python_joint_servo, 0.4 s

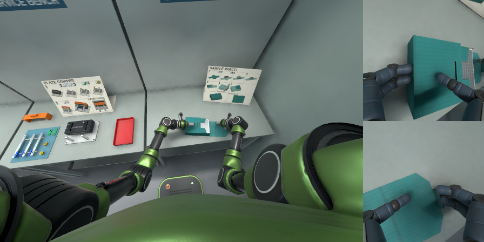R joints 30 0 89 35 -74 73, 508 -414 16, 29 -29 -91, -46 -88 13, 47, tips 0 -31 130, 12 30 131, -12 36 130. L joints -23 10 73 68 -60 67, 539 -114 43, 34 -46 -82, -26 -89 38, 43, tips 0 31 129, 12 -28 131, -12 -30 131. Torso joints 753. Base. Camera 97 -9 892, 49 -6 -87, -12 -99 0
right.servo_j([0.523, 0.004, 1.557, 0.619, -1.284, 1.265])
right.gripper.move(0.047)
right.move_thumb(0.000, -0.031, 0.130)
right.move_index(0.012, 0.030, 0.131)
right.move_middle(-0.012, 0.036, 0.130)
left.servo_j([-0.403, 0.168, 1.272, 1.193, -1.053, 1.168])
left.gripper.move(0.043)
left.move_thumb(0.000, 0.031, 0.129)
left.move_index(0.012, -0.028, 0.131)
left.move_middle(-0.012, -0.030, 0.131)
torso.move(0.753)
base.move(0.000, 0.000, 0.000)

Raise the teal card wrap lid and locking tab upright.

right.servo_j([0.543, 0.000, 1.533, 0.705, -1.300, 1.222])
right.gripper.move(0.040)
right.move_thumb(0.000, -0.032, 0.130)
right.move_middle(-0.012, 0.022, 0.129)
left.servo_j([-0.405, 0.168, 1.272, 1.192, -1.051, 1.168])
left.gripper.move(0.042)
left.move_thumb(0.000, 0.031, 0.130)
left.move_middle(-0.012, -0.027, 0.130)
base.move(0.000, 0.000, 0.001)
